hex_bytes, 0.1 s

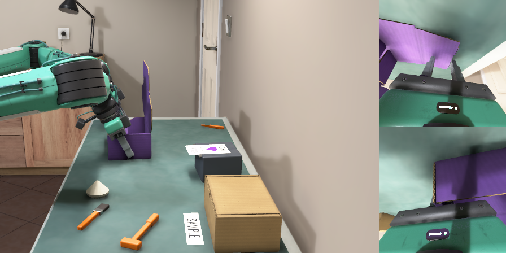R -175 483 1320, 42 90 7, -18 1 98, 9. L -234 477 1657, 46 88 11, -18 -3 98, 41. Base. Camera 518, 0 29 96, 100 -2 0

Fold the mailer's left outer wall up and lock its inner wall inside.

800800800800800800F1D7D07DB79E83E8027F6A3C800800800
